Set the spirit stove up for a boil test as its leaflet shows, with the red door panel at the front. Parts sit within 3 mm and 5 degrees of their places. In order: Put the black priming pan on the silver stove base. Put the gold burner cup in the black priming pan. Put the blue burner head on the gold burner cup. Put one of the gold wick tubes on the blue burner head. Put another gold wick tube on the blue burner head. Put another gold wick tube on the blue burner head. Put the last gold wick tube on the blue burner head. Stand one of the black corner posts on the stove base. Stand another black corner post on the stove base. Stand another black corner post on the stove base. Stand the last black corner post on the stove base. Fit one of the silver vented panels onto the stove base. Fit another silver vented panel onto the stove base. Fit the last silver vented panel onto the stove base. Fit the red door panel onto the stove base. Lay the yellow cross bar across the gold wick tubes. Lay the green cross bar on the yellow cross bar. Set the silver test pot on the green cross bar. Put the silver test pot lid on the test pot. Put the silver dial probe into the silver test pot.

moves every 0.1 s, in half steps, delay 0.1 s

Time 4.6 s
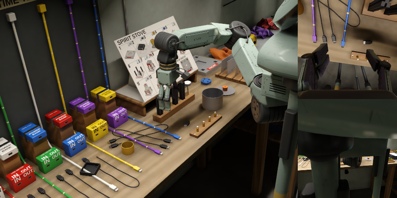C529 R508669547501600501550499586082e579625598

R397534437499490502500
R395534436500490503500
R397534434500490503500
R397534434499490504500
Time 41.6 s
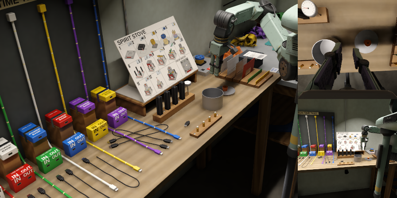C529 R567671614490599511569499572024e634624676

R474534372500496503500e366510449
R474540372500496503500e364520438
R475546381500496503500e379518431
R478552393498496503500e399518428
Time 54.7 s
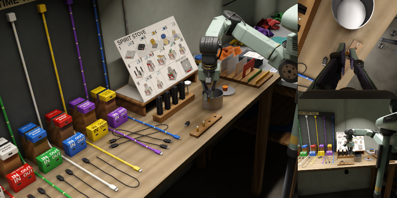C529 R553678579503599517598501479008e588626651

R513474622501504498500
R516478625501504498500
R517482623500504500500
R517484623500504500500e597500551
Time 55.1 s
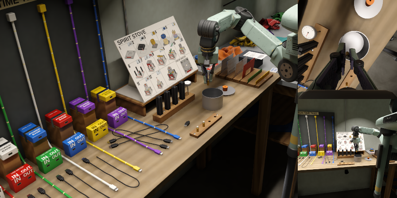C529 R556672604504599517597500477008e605628667

R517486623503504500500e597494541
R519486624503504500500e593498533
R518490626501504498500e595490524
R516494625e584496518
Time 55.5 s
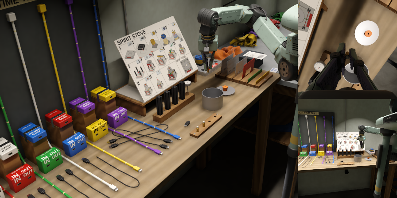C529 R560668631504599516597500474008e626629676

R514498624502502501500
R510506626502504501500e564508511
R506512625e556494502
R501516621e539504505
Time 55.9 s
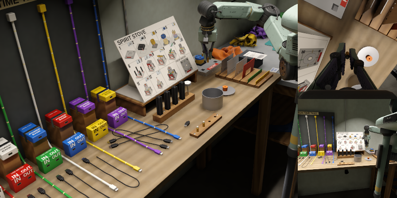C529 R563668654504599516596500472008e642630680

R496522622503502500500
R492528624
R488532619502502501500
R487532613
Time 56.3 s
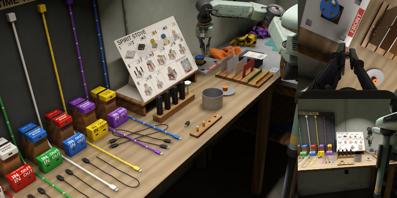C529 R563672684505599516595500470008e648633681

R485530599
R485528579
R489526547503500500500
R493524522
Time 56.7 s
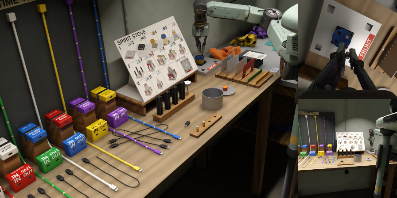C529 R561678705505599516595500470008e646637683

R495514506
R497504500
hold
hold
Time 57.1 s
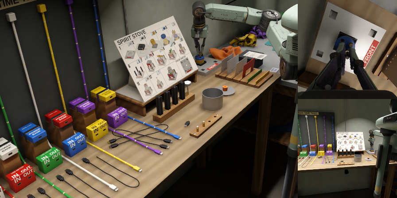C529 R561682708505598517595500470008e645639683

hold
R500504500
R500508500
R500514500
